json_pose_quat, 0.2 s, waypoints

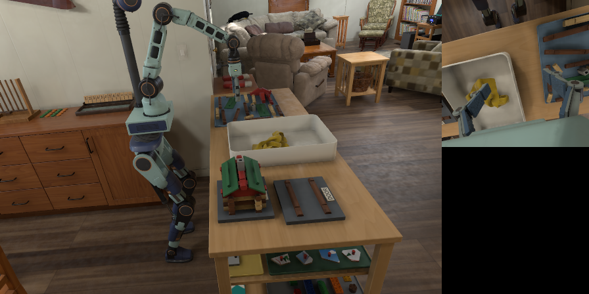R 474 1 240, 0 0 -100, -2 100 0, 128. Base. Camera 368 -1489 764, 0 87 -49, 99 -5 -9
{"arm": {"position": [0.474, 0.001, 0.240], "rotation": [0.002, -0.010, 1.000, 0.002], "gripper": 0.128}, "base": [0.000, 0.000, 0.000]}

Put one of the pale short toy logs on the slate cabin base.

{"arm": {"position": [0.481, 0.037, 0.239], "rotation": [0.003, -0.058, 0.998, 0.015], "gripper": 0.088}}
